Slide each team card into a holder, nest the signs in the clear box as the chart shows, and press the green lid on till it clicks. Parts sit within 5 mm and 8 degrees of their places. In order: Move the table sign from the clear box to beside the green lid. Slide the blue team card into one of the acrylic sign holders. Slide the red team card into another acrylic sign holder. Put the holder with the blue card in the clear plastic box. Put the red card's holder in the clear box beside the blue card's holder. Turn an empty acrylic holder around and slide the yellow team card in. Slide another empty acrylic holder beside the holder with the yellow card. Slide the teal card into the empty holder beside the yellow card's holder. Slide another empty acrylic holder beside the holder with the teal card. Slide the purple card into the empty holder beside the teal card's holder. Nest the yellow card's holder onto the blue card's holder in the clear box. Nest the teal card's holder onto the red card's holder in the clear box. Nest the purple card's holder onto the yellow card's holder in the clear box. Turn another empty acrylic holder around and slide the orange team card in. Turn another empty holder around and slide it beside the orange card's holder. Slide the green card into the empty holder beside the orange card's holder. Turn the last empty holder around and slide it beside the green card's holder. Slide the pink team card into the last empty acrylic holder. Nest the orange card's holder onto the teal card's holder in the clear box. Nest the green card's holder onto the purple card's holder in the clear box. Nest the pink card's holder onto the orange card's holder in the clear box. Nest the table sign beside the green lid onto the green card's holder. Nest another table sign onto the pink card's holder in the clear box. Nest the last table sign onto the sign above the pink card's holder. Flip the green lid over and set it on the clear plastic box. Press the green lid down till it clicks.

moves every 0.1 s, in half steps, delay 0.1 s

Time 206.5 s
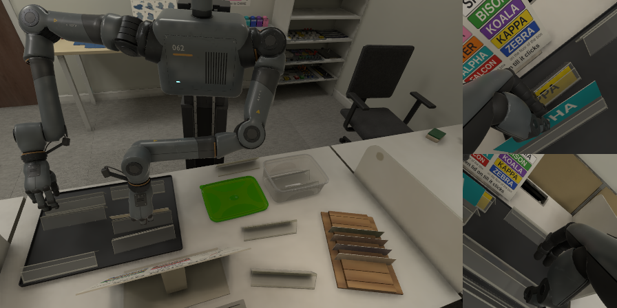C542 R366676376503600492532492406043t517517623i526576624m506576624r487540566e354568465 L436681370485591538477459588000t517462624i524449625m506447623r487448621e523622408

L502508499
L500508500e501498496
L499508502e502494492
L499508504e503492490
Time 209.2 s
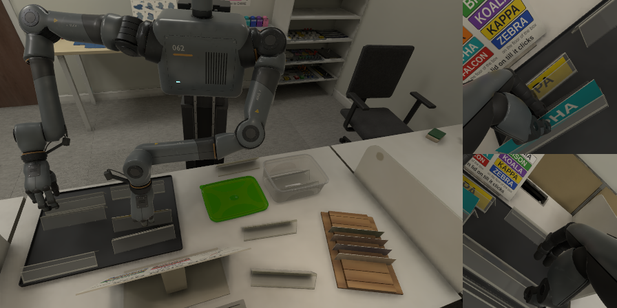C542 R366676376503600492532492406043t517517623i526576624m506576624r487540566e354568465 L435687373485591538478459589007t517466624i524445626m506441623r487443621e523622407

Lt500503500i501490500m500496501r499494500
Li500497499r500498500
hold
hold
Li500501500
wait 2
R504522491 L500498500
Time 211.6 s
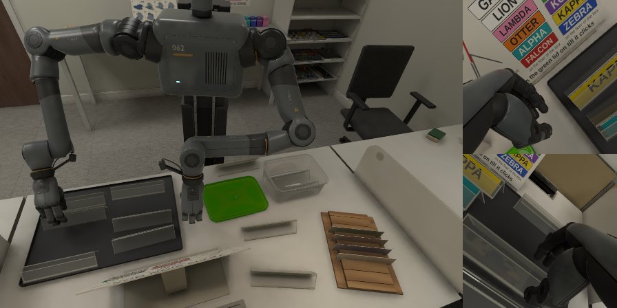C542 R367691373503600492534492406043t517517623i526576624m506576624r487540566e354582460 L481677372490595528484471594016t517470624i525437625m506437624r486437621e571619415

L612490505492508498500e595456546
L612490501493506496500e589446546
L612492499495506497500e581442553
L613494495492506498500e574438557
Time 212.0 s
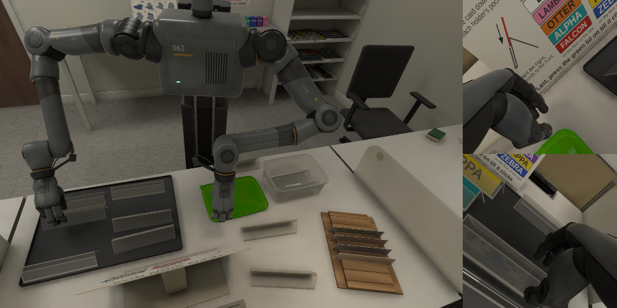C542 R367691373503600492534492406043t517517623i526576624m506576624r487540566e354582460 L505675372493597523488476596016t517470624i525437625m506437624r486437621e591608426

L612496492492506498500e566436557
L610498490494506498500e555432552
L611498486494504498500e547428550
L610500482492504498500
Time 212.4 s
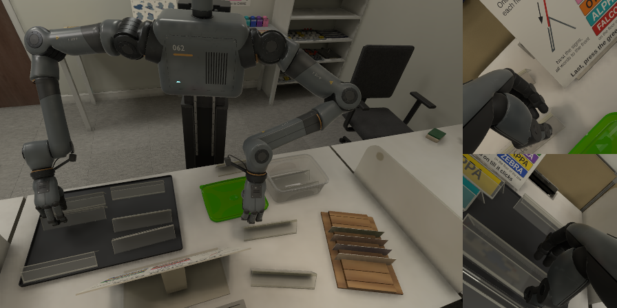C542 R367691373503600492534492406043t517517623i526576624m506576624r487540566e354582460 L530675370494598518492481598016t517470624i525437625m506437624r486437621e603593437

L610502482492504498500
L609502477494504498500
L611504473494504498500
L609506471494504498500
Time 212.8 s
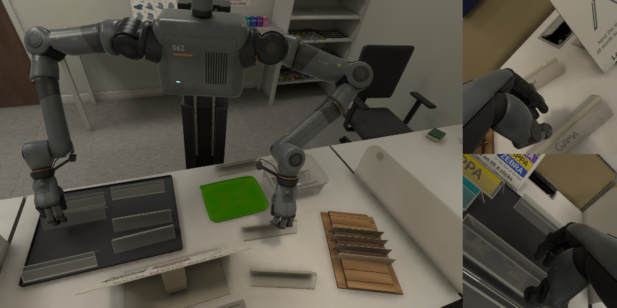C542 R367691373503600492534492406043t517517623i526576624m506576624r487540566e354582460 L553675365496599514495486599016t517470624i525437625m506437624r486437621e608581445

L607508470494504498500
L608506469492504498500
L608506469492504498500
L608508469494504498500
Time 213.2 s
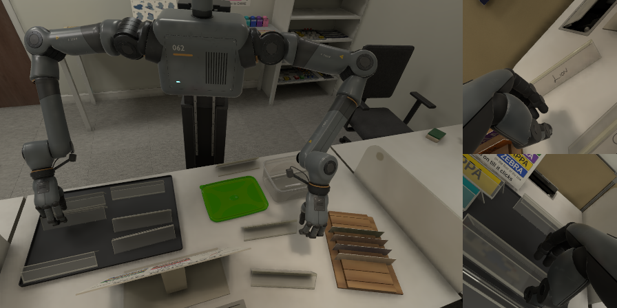C542 R367691373503600492534492406043t517517623i526576624m506576624r487540566e354582460 L577677359497600509498491600016t517470624i525437625m506437624r486437621e609576447

L608508467494504498500
L608506467492504498500
L605506470493504496500e496490470
L588506474495502497500e493488463
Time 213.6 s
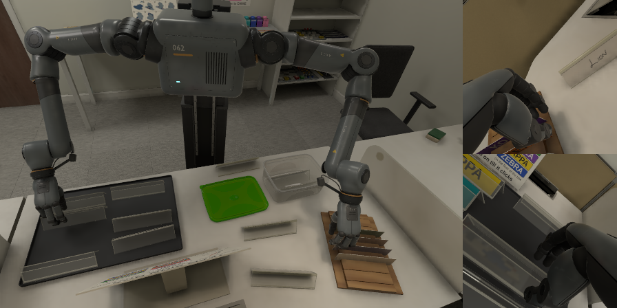C542 R367691373503600492534492406043t517517623i526576624m506576624r487540566e354582460 L600679352498600505502495600016t517470624i525437625m506437624r486437621e608574443

L573504476494502498500e492490467
L563506482496502499500e491486456
R500500500e498500499 L558502482497500497500e488482453
L548498484497500497500e490492466
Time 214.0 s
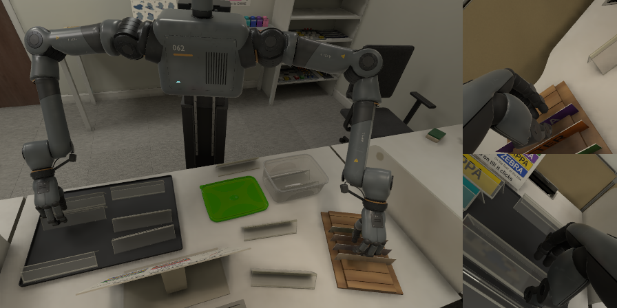C542 R367691373503600492534492406043t517517623i526576624m506576624r487540566e354582460 L615681347499600502504498600016t517470624i525437625m506437624r486437621e606571434

Re500498500 L538502489e495510486
L535502493500502500500e499526498
L533504494
L522502495
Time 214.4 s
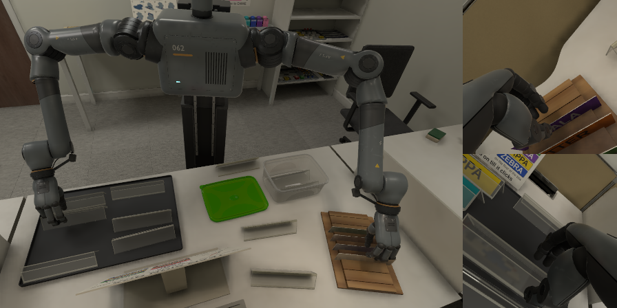C542 R367691373503600492534492406043t517517623i526576624m506576624r487540566e354582460 L623681344500600500504500600016t517470624i525437625m506437624r486437621e605575433

hold
hold
hold
Rt500505500i500497500m500497500
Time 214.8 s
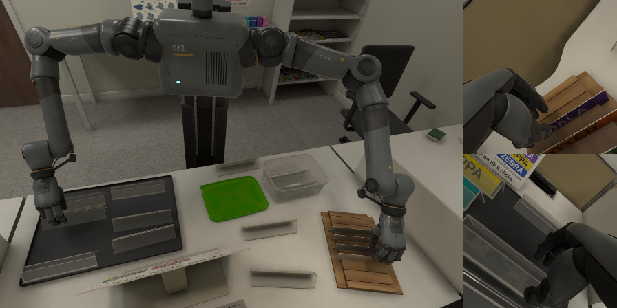C542 R367691373503600492534492406043t517517623i526576624m506576624r487540566e354582460 L625681344500600500505500600016t517470624i525437625m506437624r486437621e605576433

Rt500506500i500496500m500496500
Ri500496500m500496500
Rt500504500i500496500m500496500
Rt500503500i500496500m500496500
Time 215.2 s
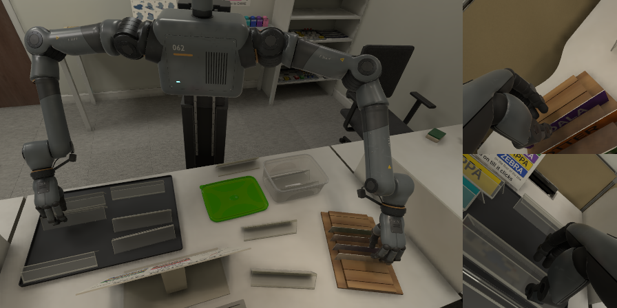C542 R367691373503600492534492406033t517522623i526572624m506572624r487540566e354582460 L625681344500600500505500600016t517470624i525437625m506437624r486437621e605576433

Rt500503500i500496500m500496500
Rt500503500i500496500m500496500
Rt500504500i500496500m500496500
Rt500504500i500496500m500496500
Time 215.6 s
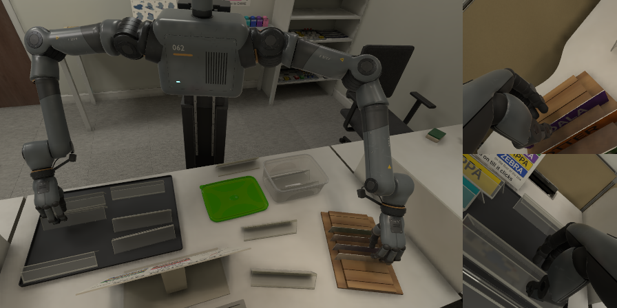C542 R367691373503600492534492406025t517526623i525567624m506567624r487540566e354582460 L625681344500600500505500600016t517470624i525437625m506437624r486437621e605576433

Rt500504500i500496500m500496500
Rt500504500i500496500m500496500
Rt500504500i500496500m500496500
Rt500499500i500501500m500498500
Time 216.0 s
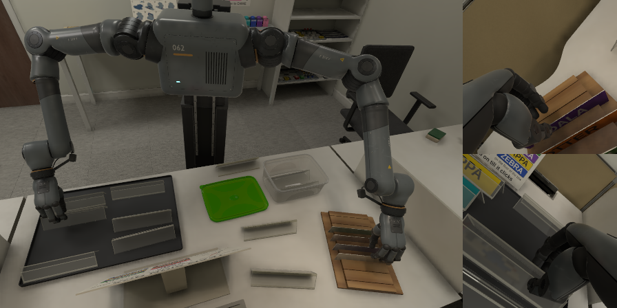C542 R367691373503600492534492406016t517530624i525563625m506562625r487540566e354582460 L625681344500600500505500600016t517470624i525437625m506437624r486437621e605576433

Rt500504499i500499499m500499499
Rt501507498i500497499m500498499r500500498
Rr500500497
R510500503m500497499r500500497 L498508499500502500500
R537500510i500497499r500500497 L493530496498506499500
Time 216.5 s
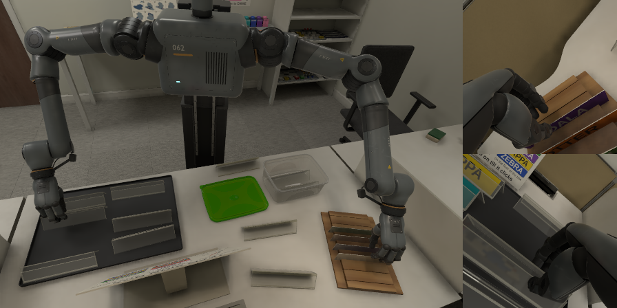C542 R368691373503600492534492406014t517531623i525562624m506562624r487540564e354583461 L625682344500600500505500600016t517470624i525437625m506437624r486437621e605577433

R559500520r500501498 L488546497498506499500
R566500526500502500500r500501498 L492548500500504500500
R570500525 L498534499
R572500523 L500520500
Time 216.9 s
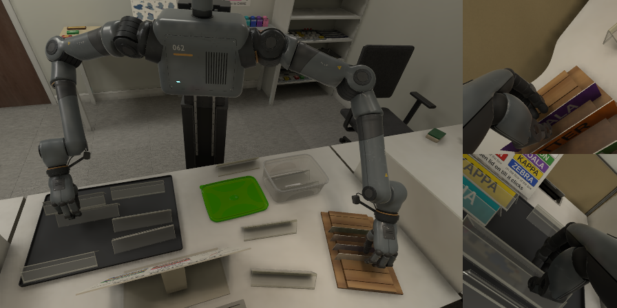C542 R382691377503600493534492406014t517532623i525562624m506561624r487541561e360597476 L623691343500600500509500600016t517470624i525437625m506437624r486437621e603585431

R573500521
R575500522500502500500
R574500524
R574500524
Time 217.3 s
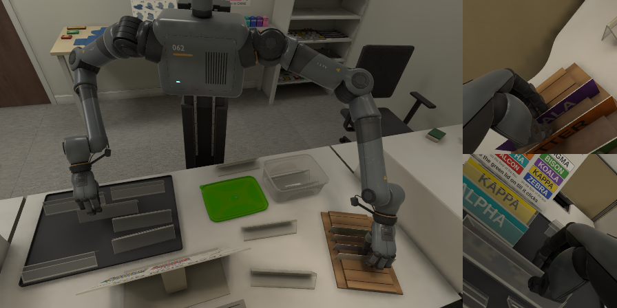C542 R398691382503600492533492406013t517532623i525562624m506561624r487541561e370608487 L623692343500600500509500600016t517470624i525437625m506437624r486437621e603586431

R572500523
R572498523
R572500523
R569500522500502500500t500504499
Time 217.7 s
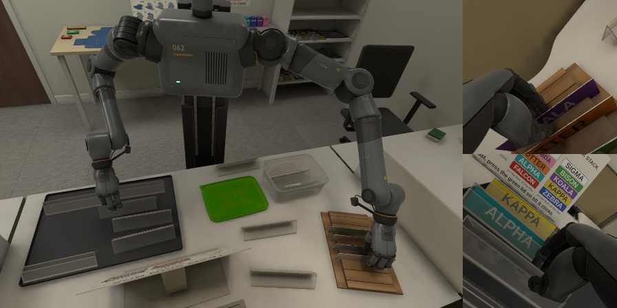C542 R413691387503600492533492406012t517533623i525561624m506561624r487541561e380616494 L623692343500600500509500600016t517470624i525437625m506437624r486437621e603586431

R559500518
R535500509
hold
hold
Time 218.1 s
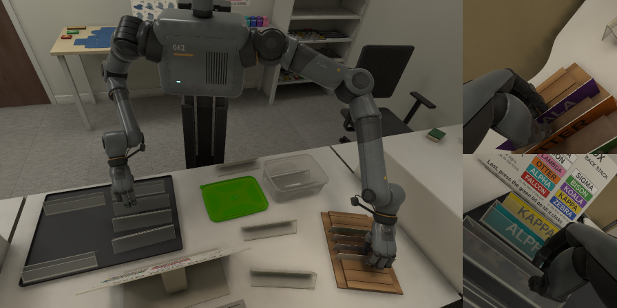C542 R422691390502600492532492406011t517533623i525561624m506561624r487541561e387620497 L623692343500600500509500600016t517470624i525437625m506437624r486437621e603586431

Ri500498500m500498499
hold
Rt500502500 Lt500496500i500505500m500503500r500504500
Rt500501500i500500499m500499500 Lt500495500i499506500m500504500r500505500
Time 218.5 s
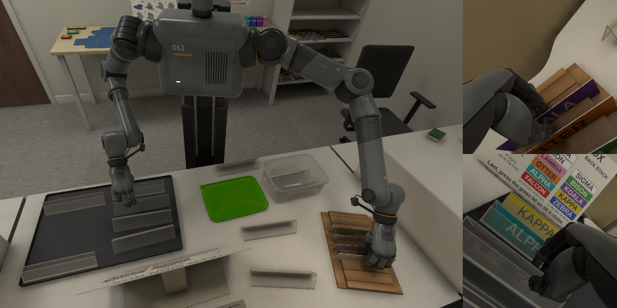C542 R421691390503600492532492406011t517533623i525561624m506560624r487541561e387620497 L623692343500600500509500600014t517469624i525438625m506438624r486438621e603586431

Rt500499500i500501500m500501500 Lt500495500i499506499m500505500r500505500
Rt500498500i500502500m500502500 Lt500495500i499507499m500505500r500505500
Rt500498500i500503500m500503500 Lt500495500m500505500r500505500
Rt500497500i500503500m500503500 Lt500495500i500504500m500505500r500505500
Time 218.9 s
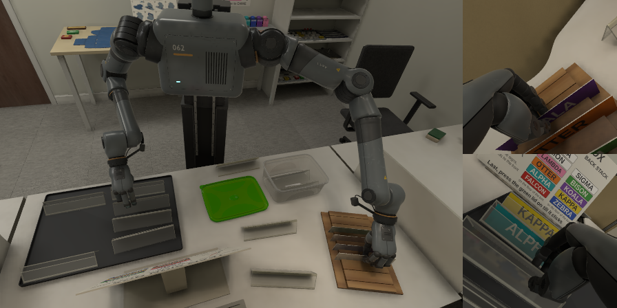C542 R421691390503600492532492406015t517531623i525563624m506562624r487541561e387620497 L623692343500600500509500600000t517462624i524446625m506444624r487445621e603586431

Rt500493500i501507500m500508500r500500501 Lt500495500i500499500m500504500r500504500
Rt500488500i501512500m500513500r500499503 Lt501496498i500502499m500500499r500505500
Rt500489501i501510501m500511501r500499504 Lt501492497i500505498m500500499r500502499
Rr500500504 Lt501489495i499507497m500502498r500503498
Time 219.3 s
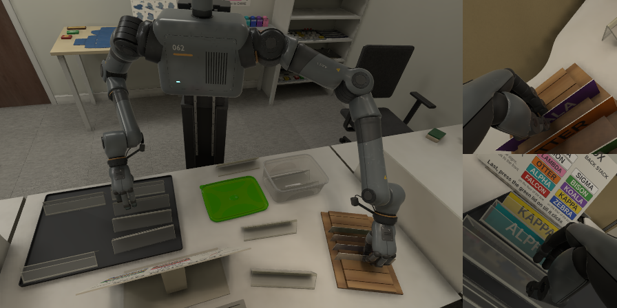C542 R421691390503600492532492406037t517521623i526574624m506574624r487540564e387620497 L623692343500600500509500600000t517461624i524447624m506446624r487448622e603586431

Rt500497500 Lr500503498
Lr500502499
Rr500500501
hold
L500490500
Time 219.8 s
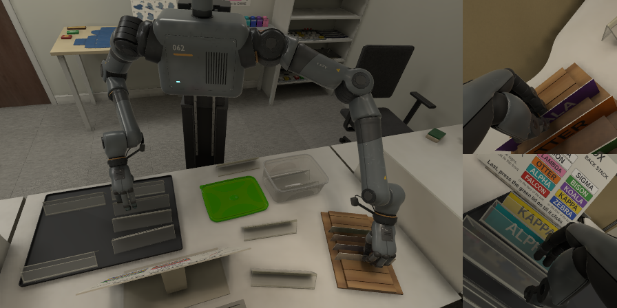C542 R421691390503600492532492406042t517518623i526576625m506576625r487541567e387620497 L623692343500600500509500600000t516460623i524447624m506447624r487447621e603586431

L500464500
R499490502 L498440499
R499464502 L491426502
R496446499 L482432506
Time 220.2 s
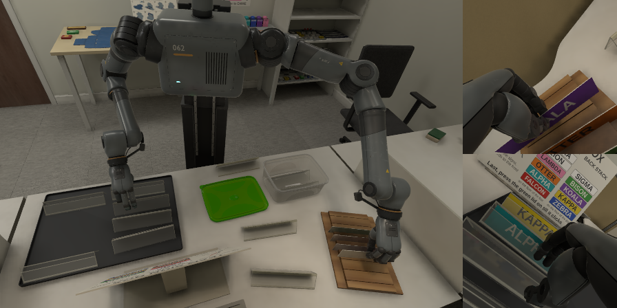C542 R421688390503600492532492406042t517518623i526576625m506576625r487541567e386618497 L623681343500600500509500600000t516460623i524447624m506447624r487448621e606576433

R487452493502502501500e487490501 L471460509502500501500e503444503
R480466489e481490493 L460486512504498501500e499456496
R477472484502504501500e476488488 L453498512504498501500
R477470484504504501500e477488486 L448500515505498503500
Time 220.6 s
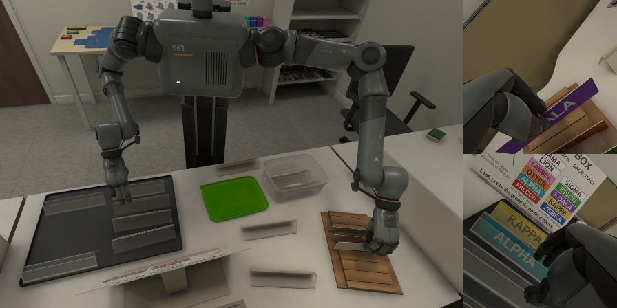C542 R418679388502600493530493405042t517518623i526576625m506576625r487541567e381616496 L616675345501600502507498600000t516460623i524447624m506447624r487448621e606567435

R461470477506506502500 L432498521505498503500
R439470465506510502500 L416498529506498502500
R428472458508512502500 L401496532506496502500
R434476460508512502500 L397494529508496502500
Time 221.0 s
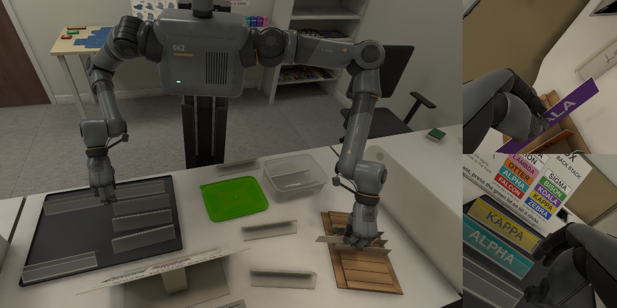C542 R406673381501600498524498403042t517518623i526576625m506576625r487541567e375613490 L598674352500600506505494600000t516460623i524447624m506447624r487448621e608569443

R454484471 L397496529508496502500
R483492487502502501500 L397498529508496502500
L398498533508496502500
R501500502 L398498533508496502500e499506489
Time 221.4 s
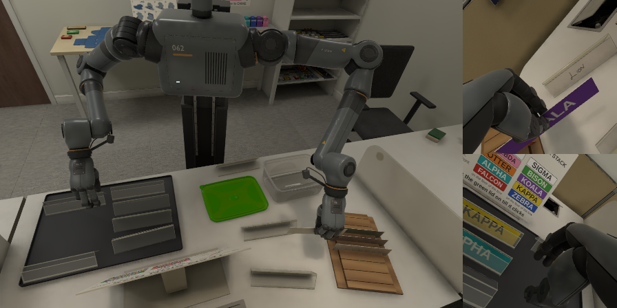C542 R401671377500600500521500402042t517518623i526576625m506576625r487541567e372611486 L576673358499599512502488599000t516460623i524447624m506447624r487448621e609570444

L398498533508496502500t502490497i499507498m500501500r500502499e498512483
L393496529510496503500
L395498530510496503500
L395498528508496502500
